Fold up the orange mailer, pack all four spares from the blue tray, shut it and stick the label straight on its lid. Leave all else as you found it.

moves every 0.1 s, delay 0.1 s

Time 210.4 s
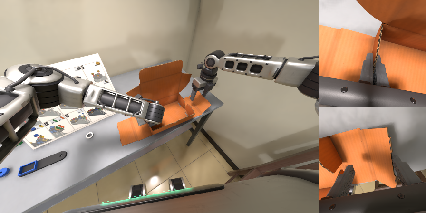C552 R550610352496600498591504541073e598539301 L480620326475584548589501545003e428542297 E492552

R493496499497498506500
R526494514497499506474
R545496523497500507500
R547503523497500507480
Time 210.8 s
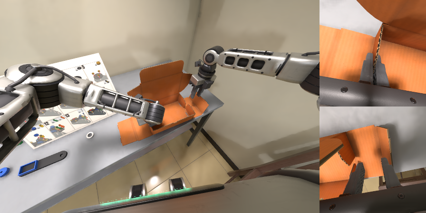C552 R548606351491600496590510542020e599537300 L481619326476584548590500544002e429542297 E492552

R543515521498500505500 L499510500
R536525517499500504500
R518536509
R499539501499500501500
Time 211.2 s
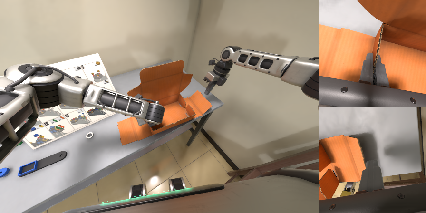C552 R566611360483598492589518541000e600540299 L480619326476584548590500544002e428542297 E492552

R483526493e494508503
R474508489500500501500e501499499
R471495488
R472490488499500502500
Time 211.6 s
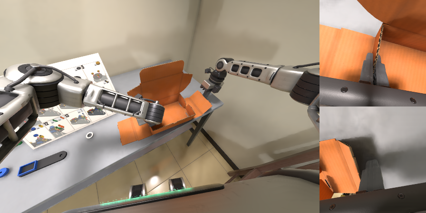C552 R561621358482598491589520541000e598544299 L480619326476584548590500544002e428542297 E492552

R475485490499500503500
R477480491499500504516
R478477492500501506500
R477477491502501509540
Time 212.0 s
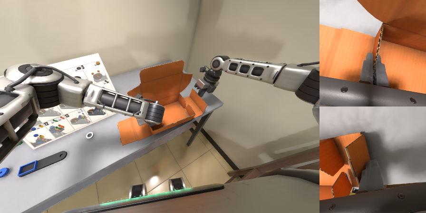C552 R551614353478597491588524541004e599542299 L480620326476584548590500544002e428542297 E492552

R474482491504502513540
R471488491505504515530
R469497491505504513500e509502491
R470503491506504509496
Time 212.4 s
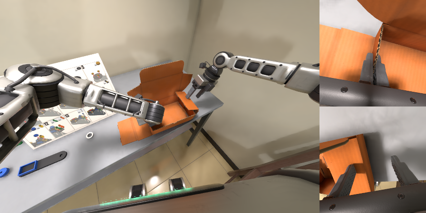C552 R540606349462593497585536539074e604541295 L480620326476584548590500544002e428542297 E492552

R479505495506503505500
R490505499505503503500
R496504501503502502500
hold
